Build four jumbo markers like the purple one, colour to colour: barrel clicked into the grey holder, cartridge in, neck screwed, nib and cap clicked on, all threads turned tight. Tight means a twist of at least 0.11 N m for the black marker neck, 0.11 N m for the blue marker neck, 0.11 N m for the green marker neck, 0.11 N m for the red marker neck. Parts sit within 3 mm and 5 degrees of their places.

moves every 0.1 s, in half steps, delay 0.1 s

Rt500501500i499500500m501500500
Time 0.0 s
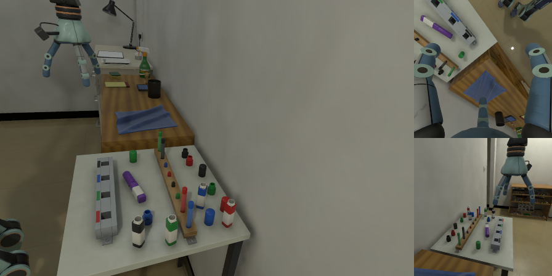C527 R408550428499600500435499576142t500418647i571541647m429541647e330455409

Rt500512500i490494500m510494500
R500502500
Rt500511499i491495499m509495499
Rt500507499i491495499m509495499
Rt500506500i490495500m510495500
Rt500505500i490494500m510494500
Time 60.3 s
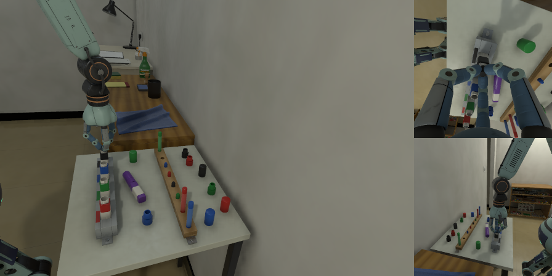C527 R426604418499600502600501509007t500489645i510505645m490506644e394466387

hold
R500500500
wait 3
R500502500t500520488i475487482m523487483
R500504500500498500500t500509496i489494494m511494494
R500500500t500499500i501500500m499500500
R500496500t500497500i502501500m498501500
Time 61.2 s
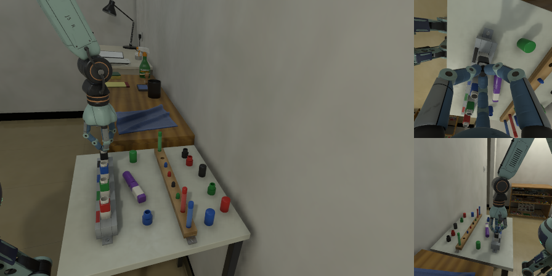C527 R426603418499600502599501510007t500488646i510505645m490506644e394466387

R500484500500502500500t500496500i504502500m497502500
R504468496t500494499i505503500m495503500
R529458475t500494500i505504501m495503501
R560456455
R585464440497500500500t500498501i502502501m498501501
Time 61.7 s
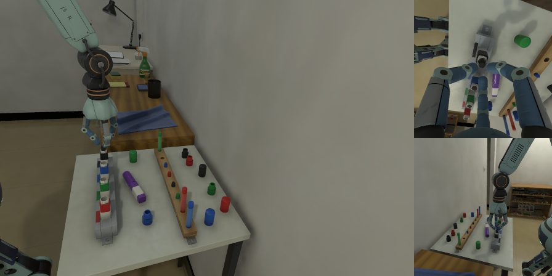C527 R429597415499600502600501510021t500481646i516508645m484509645e391463383

R598474430m499501501
R602484426
R604488423
R604492423497500497500
R606496424
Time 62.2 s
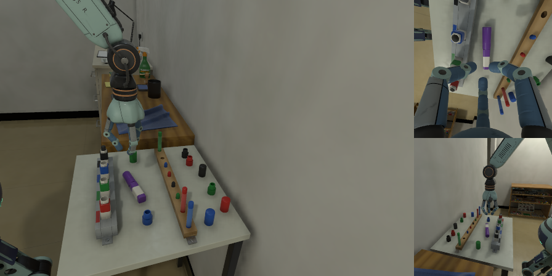C527 R454590397498600502600502510025t500479647i518510646m482510646e399465375

R604498426
R603500424
R604504423497500497500
R602512426
R592522433
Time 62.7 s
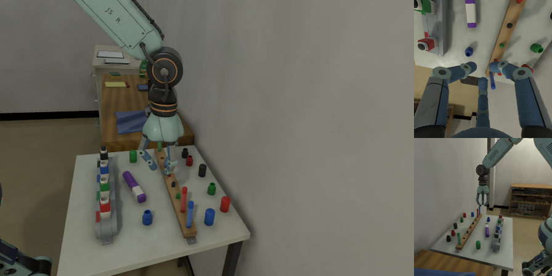C527 R483590376499600501600501510025t500479647i518510646m482510646e415475368

R577530443
R552534464
R525530485497500497500
R507518496
hold
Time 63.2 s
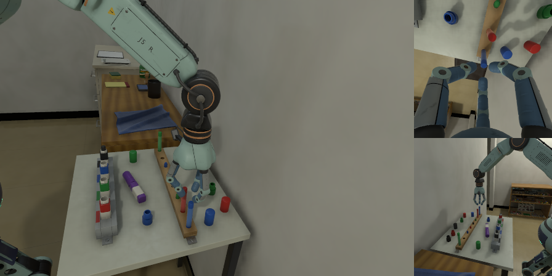C527 R501597363500600500600500510025t500479647i518510646m482510646e427488363

R500500500500500500500
hold
hold
R500514500
R501528501
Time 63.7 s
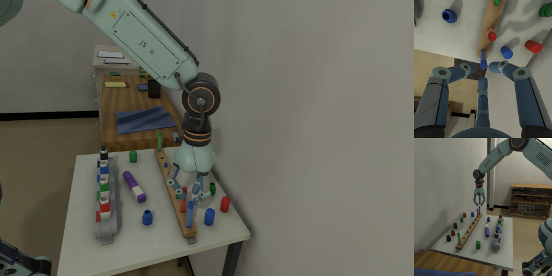C527 R501598363500600500600500510025t500479647i518510646m482510646e428488363

R501530501
R500522500
hold
R499504501
hold
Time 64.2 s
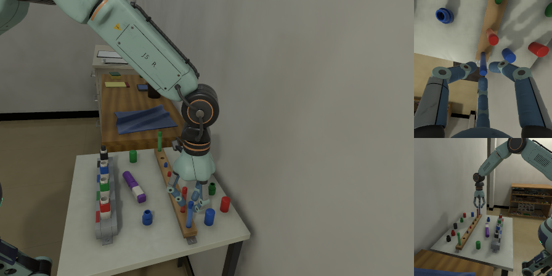C527 R501603363500600500600500510025t500479647i518510646m482510646e430491363

hold
Rt500505500i496498500m504498500
hold
Rt500505500m504498500
Rt500505500i496498500m504497500
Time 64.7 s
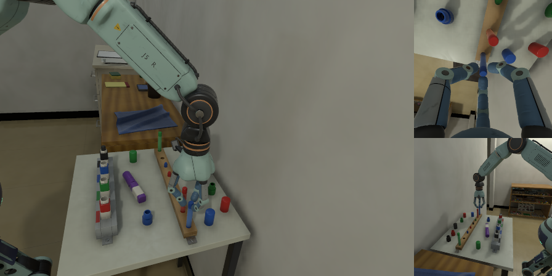C527 R501604363500600500600500510018t500483647i515508646m485509646e430491363

Rt500505500i496498500m504497500
Rt500505500i496498500m504497500
Rt500501500i496498500m502499500
Rt500509495i489494493m511494493
Rt500518489i478487484m522487484
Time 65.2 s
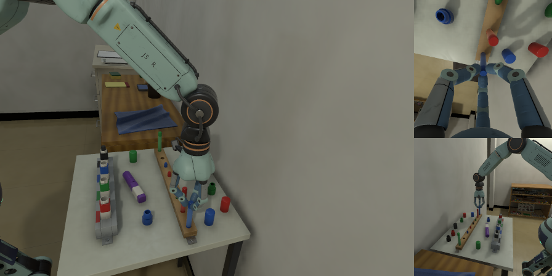C527 R501603363500600500600500510011t500487647i511507647m488507647e430491363

Rt500525484i471483475m530483475
Rt500523485i472484477
R501498499m529484477
R501492499
R500480500
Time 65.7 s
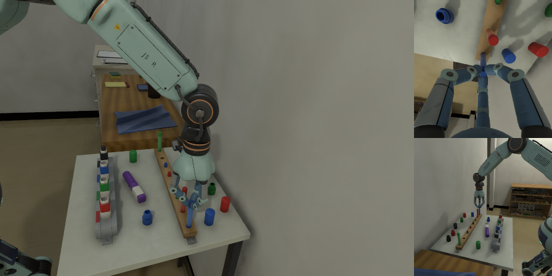C527 R501603363500600500600500510007t500490645i510506645m490506646e430491363

R494468503
R468456516
R438450532
R415454546
R399460553
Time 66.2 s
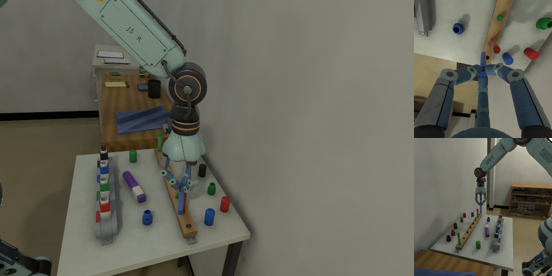C527 R492593368500600500600500510007t500490645i510506645m490506646e422482365

R394464556
R392466557
R390468560
R391470559501500501500
R390470560
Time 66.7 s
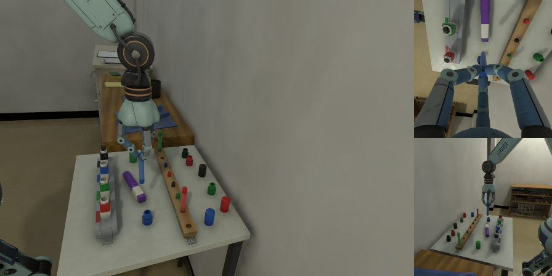C527 R462583384501600499600499510007t500490645i510506645m490506646e400465370

R392470557
R399476553
R413484547
R439496535
R464506521
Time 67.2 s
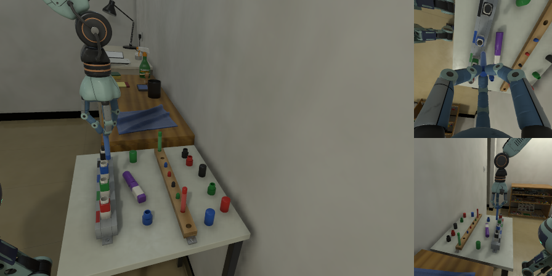C527 R436577398501600499600499510007t500490645i510506645m490506646e379456369

R485506510
hold
R500500500
hold
R500502500
R501512501501500501500
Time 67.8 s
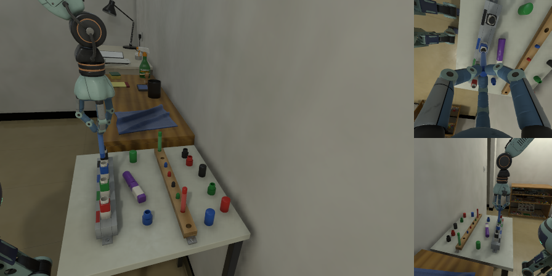C527 R432578399500600500600500510007t500490645i510506645m490506646e377455369

R504522501500500503500
R503524500
R500520500
R500514500
R500512500
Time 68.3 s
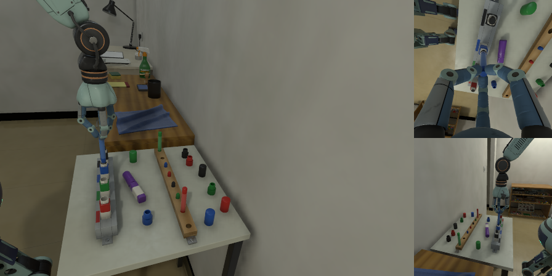C527 R433583400499600500600501510007t500490645i510506645m490506646e381457371

R500508500
hold
hold
R500516500
R500530500
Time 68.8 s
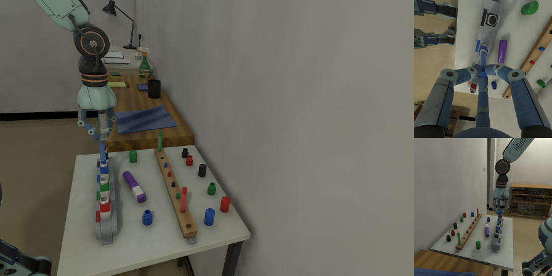C527 R433584400499600500600501510007t500490645i510506645m490506645e382457372

R499546499
R497556500
R497562500
R499564499501500501500
R499564499
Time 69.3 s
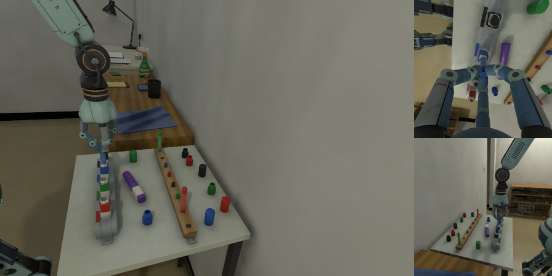C527 R433595400499600500600501510007t500490645i510507645m490506645e389460375

R499564499500500500500
R499556499
R499546499
R499530499
R499526499500500500500
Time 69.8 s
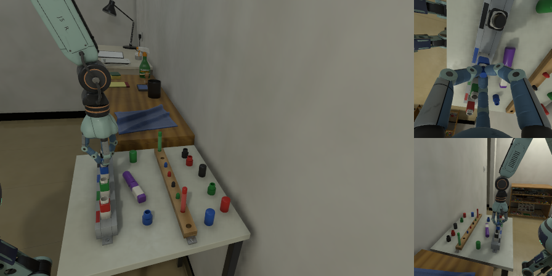C527 R433604399500600501600500510006t500490645i510506644m490506645e397465379

R499514499
R499500499
R499500499
hold
hold
R500500500
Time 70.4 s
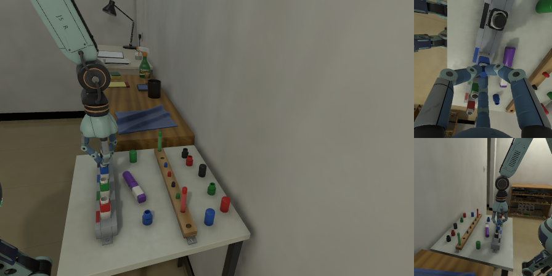C527 R433603399500600500600500510007t500490645i510506645m490506645e396465379

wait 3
R500502500t500514492i482489488m518489488
Rt500502499i497498499m503498499
R500500500t500498500i501501500m499501500
R500496500t500497500i503502500m497502500
R500484500t500494500i505503500m495503500
R503468506t500492500i506503500m494503500
R516458529t500494501i505502501
R534454560m497501501
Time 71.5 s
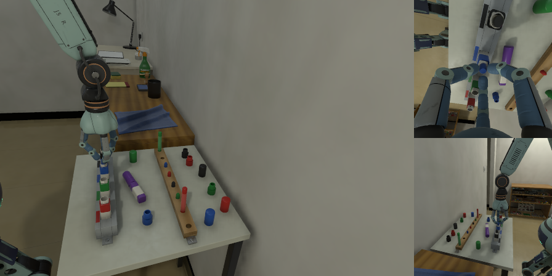C527 R433600400500600501600500510020t500483646i515509645m485509646e394463378

R550466587
R559482601
R565490609
R565496609
R565502609
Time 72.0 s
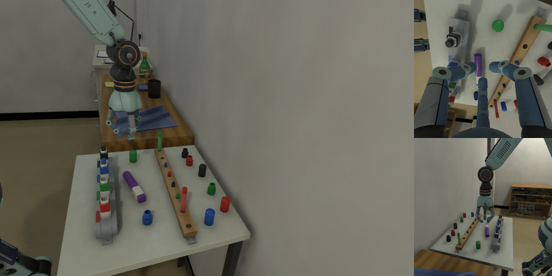C527 R447592423499600500600501510026t500479646i518510646m481510647e398468386

R563508605
R557514596
R548520582
R534524554
R518526528
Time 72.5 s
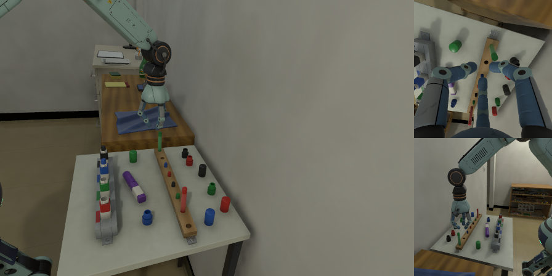C527 R463594450499600500600501510026t500479646i518510646m481510647e409484402

R506516511
hold
hold
hold
R501514499499500499500
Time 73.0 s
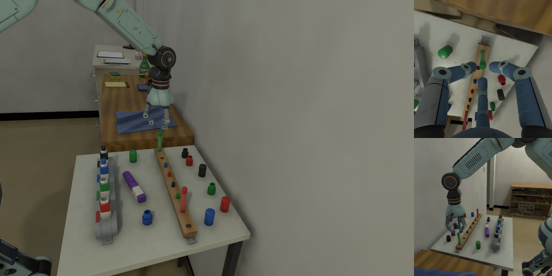C527 R465598454499600500600500510026t500479646i518510646m481510647e411488405

R500526497
R500528497
R501520499
R500512500
hold
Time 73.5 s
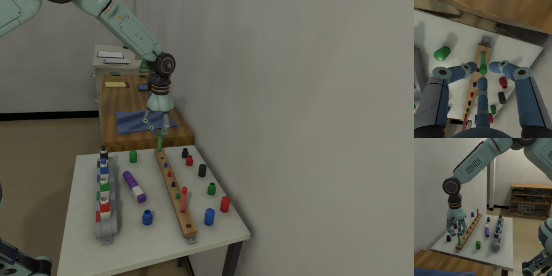C527 R466603454500600500600500510026t500479646i518510646m481510647e413491406

hold
hold
Rt500505500i497498500m504498500
hold
Rt500505500i496498500m505498500
Rt500505500i496498500m505498500
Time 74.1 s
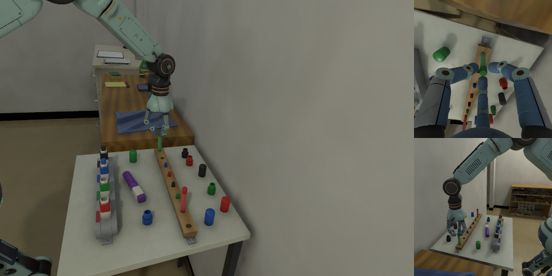C527 R465604454500600500600500510019t500484646i516509646m484509647e413491406

Rt500505500m505497500
Rt500505500i496498500m505497500
Rt500503500i496498500m505497500
Rt500505498i494497497m507496496
Rt500514492i483490489m518489487
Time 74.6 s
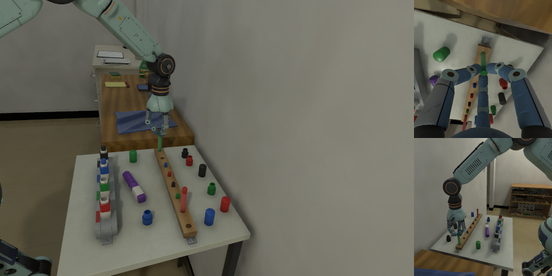C527 R465603454500600500600500510010t500488647i513507647m489507648e413491406

Rt500522485i473484479m528484477
R500498500t500524484i471484477m529483475
R500496500
R500486500t500517490i477487484m522486483
R500474500t500515491i480488486m520487485
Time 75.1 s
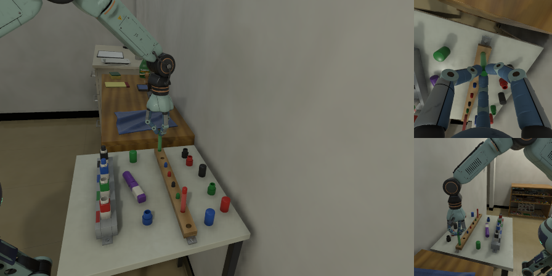C527 R465603454500600500600500510007t500490646i511507646m490506646e413491406

R494462483
R483454451
R473450419
R464454399
R459462386t500517490i478488485m522487484
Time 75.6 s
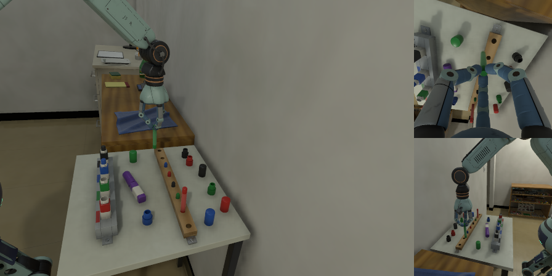C527 R461592441501600500600499510007t500489646i512506646m490506646e408480398

R458466382t500520488i475487482m524485481
R459468383t500522486i473485479m527484478
R461468382t500523485i472484477m528483476
R462470383
R461470382i472484478
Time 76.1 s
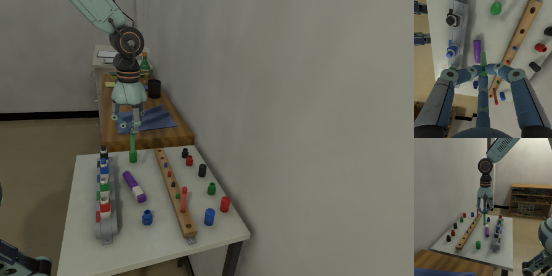C527 R450582409501600501600499510007t500490646i511506645m490506646e394463379

R461474388
R464478399
R471488417
R482502447
R492508473
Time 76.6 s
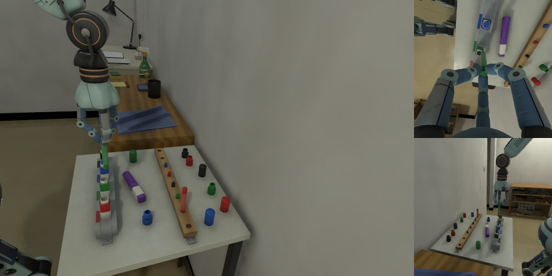C527 R440577383501600501600499510007t500490646i511506645m490506646e379455366

R498506490t500520487i475486481m525484480
Rt500516491i480489487m520487486
hold
hold
R503510497i480489486
R504522496501500501500
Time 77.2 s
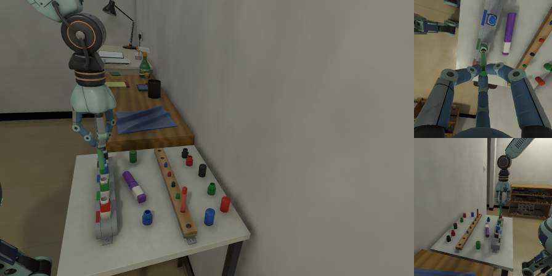C527 R439578381500600500600500510007t500489646i511506646m490506646e379455366

R504524498
R503520500
R500514500
R499512499
R500508500
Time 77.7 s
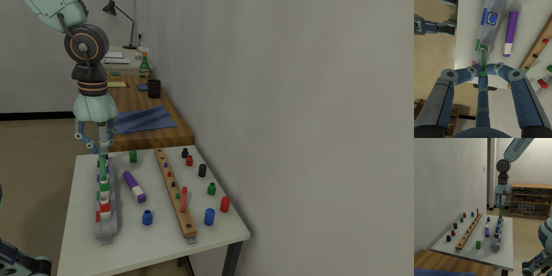C527 R440583381499600501600501510007t500489646i511506646m490506646e383457367

hold
Rt500518489i477487484m523486483
Rt500521487i475485481m526484480
R500504500t500523485i472484478m528483477
R500514500
R499528501
R499544501
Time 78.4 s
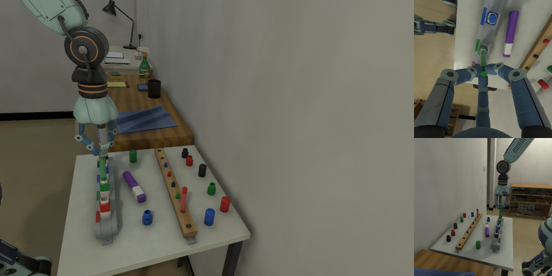C527 R440585380500600501600500510007t500490645i511506645m490506646e384457367

R500552500
R500556500
R499558499
R499560499
R499558499
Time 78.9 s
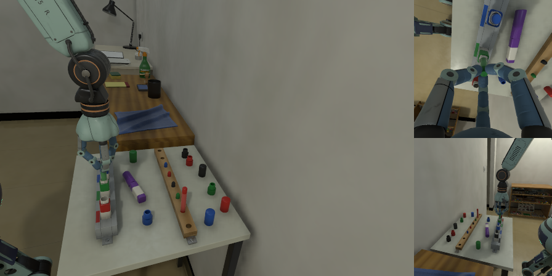C527 R440597381500600501600500510007t500490645i511506645m490506646e394461370

R500550500
R500538500
R499528499
R499524499500500500500
R500512500
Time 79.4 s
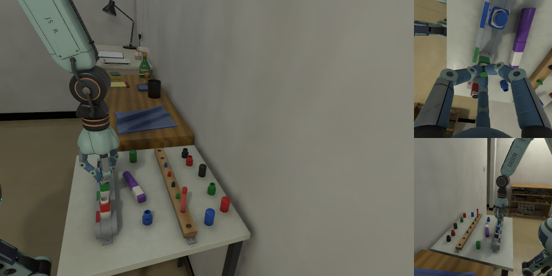C527 R440604381500600501600500510006t500490645i511506644m491506645e400465371

R500500500
R500498500
hold
Rt500520488i475486482m526485480
Rt500516491i480489487m521488486
Rt500512494i484491491m516490490
Rt500504498i494497497m506496497
R500502500500498500500t500499500i501500500m499500500
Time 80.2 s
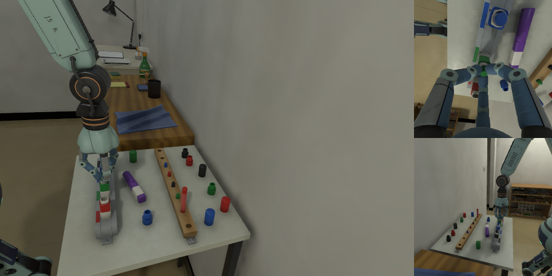C527 R440603381500600501600500509008t500489646i512506645m490506646e399464371

R500500500t500497500i502501500m498501500
R500496500500502500500t500496500i504502500m496502500
R500484500t500492500i506504500m493504500
R504472498i506504501
R525460497i502502501m496502500
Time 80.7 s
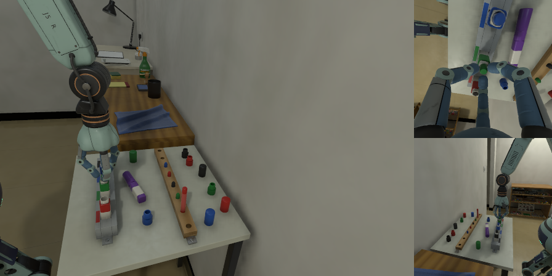C527 R440601381500600501600500509021t500482646i517509645m485509646e398464371

R552454495
R582464493
R605478492
R614490490
R619496492499500499500
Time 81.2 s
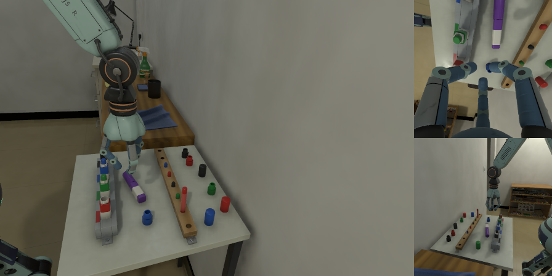C527 R460592379500600501600500509025t500479646i518511646m482510646e400465369

R616502492
R612508491499500499500
R600516491
R583522494
R555524497
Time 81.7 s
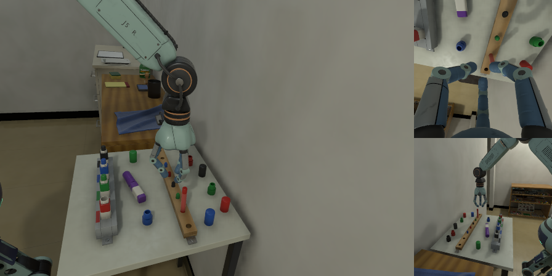C527 R490594376499600500600501509025t500479646i518511646m482510646e419479369

R527522498
R510514498
hold
hold
hold
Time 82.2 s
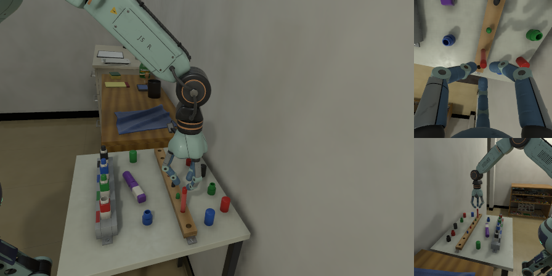C527 R496598376500600500600500509025t500479646i518511646m482510646e425485369

R499514501
R499526501
R500528500
R500522500
R500512500
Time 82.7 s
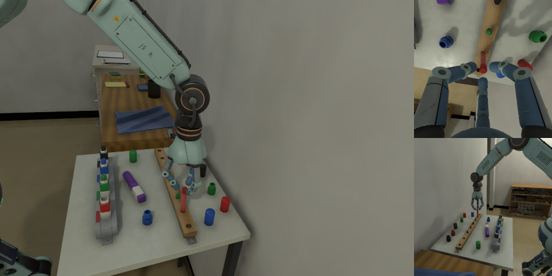C527 R496603376500600500600500509025t500479646i518511646m482510646e426487369

hold
hold
Rt500504500i496498500m503498500
hold
Ri496497500m503498500
Rt500504500i496497500m504498500
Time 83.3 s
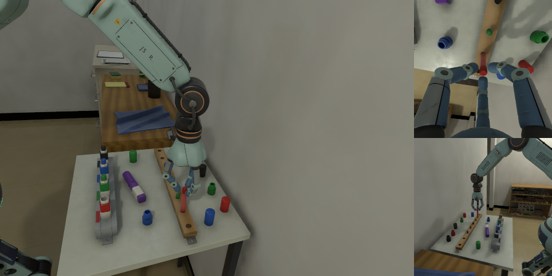C527 R496603376500600500600500509019t500483646i515509647m484509646e427488369

Ri496497500
Rt500504500i496498500m504498500
Rt500504500i496498500m504498500
Rt500500501i499500499m500499500
Rt500508496i488493492m511493493
Rt500517490i477486483m522487484
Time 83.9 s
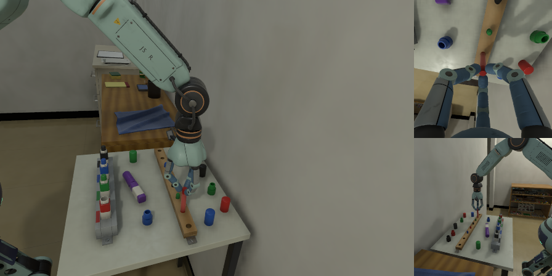C527 R496603376500600500600500509011t500487647i511507647m488507647e427488369

Rt500524484i471483476m529484476
R500498500t500522485m528484477
R500494500i472484478m528484478
R500484500t500521486
R497472500
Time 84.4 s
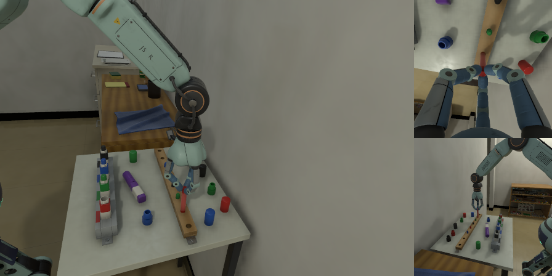C527 R496603376500600500600500509007t500489645i509506645m489506645e427488369

R484454496
R464442491
R437438482
R413446475
R402454472
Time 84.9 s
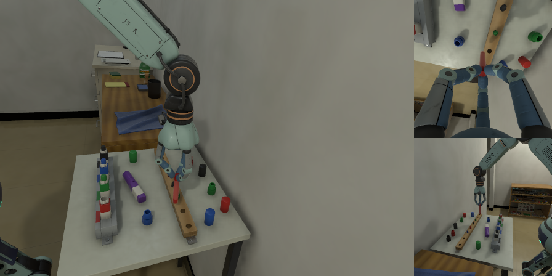C527 R488590374500600500600500509007t500489645i509506645m489506645e417477367

R399460472
R395464471
R396468470
R409474474
R422482478
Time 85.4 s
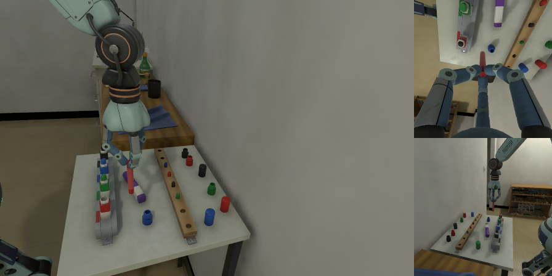C527 R460579366501600500600499509007t500489645i509506645m489506645e393460364

R445496486
R469506492
R487506496
R496502499499500501500
R500500500
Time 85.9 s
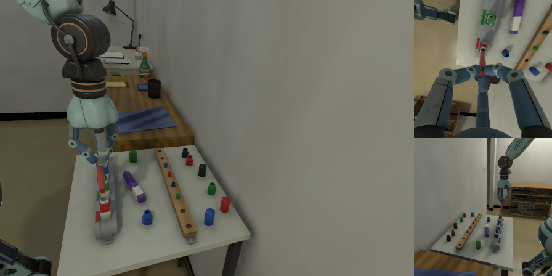C527 R447578363500600500600500509007t500489645i509506645m489506645e383456363

hold
hold
Ri473483478m528485478
R503506500
R506518500501500501500
